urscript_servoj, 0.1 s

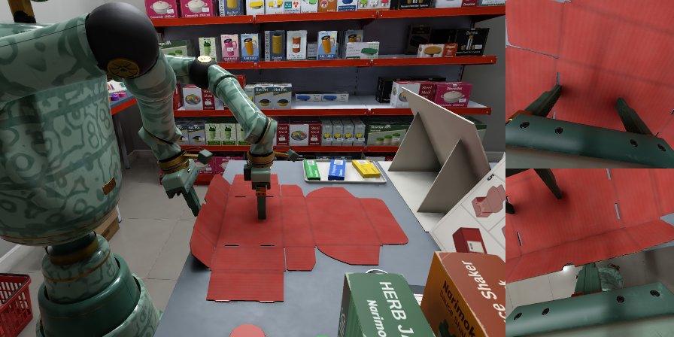R joints 112 4 -131 119 -132 66 -74, 379 -35 898, 30 -1 -95, -3 -100 0, 0. L joints 91 8 -113 66 117 -78 80, 536 51 865, 1 0 -100, 1 -100 0, 100. Torso joints 348. Base. Camera 561 -674 1301, -6 91 -41, 100 5 -3
servoj([1.9476, 0.0680, -2.2885, 2.0694, -2.3085, 1.1537, -1.2835]) # right
rq_move(255) # right
servoj([1.5896, 0.1381, -1.9774, 1.1451, 2.0403, -1.3561, 1.4026]) # left
rq_move(23) # left
set_torso([0.348])
set_base([0.000, 0.000, 0.0000])

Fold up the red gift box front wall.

servoj([1.9652, 0.1938, -2.2474, 1.9721, -1.9968, 1.0425, -1.6110]) # right
servoj([1.5712, 0.1323, -1.9794, 1.1279, 2.0322, -1.3461, 1.3851]) # left
